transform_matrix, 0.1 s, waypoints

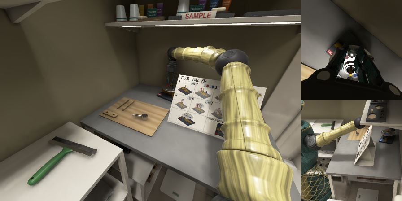R 856 -670 122, 0 0 -100, -64 -77 0, 28. Base. Head -30 31. Camera 128 -47 494, 74 -43 -52, -51 -86 0
matrix: 0.768 -0.641 0.002 0.856 -0.641 -0.768 0.002 -0.670 0.000 -0.003 -1.000 0.122; gripper: 0.028
base: 0.000 0.000 0.000
head: -0.530 0.541

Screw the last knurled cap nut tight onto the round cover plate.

matrix: 0.788 -0.616 0.002 0.857 -0.616 -0.788 0.002 -0.670 0.000 -0.003 -1.000 0.124
base: 0.000 0.000 -0.001
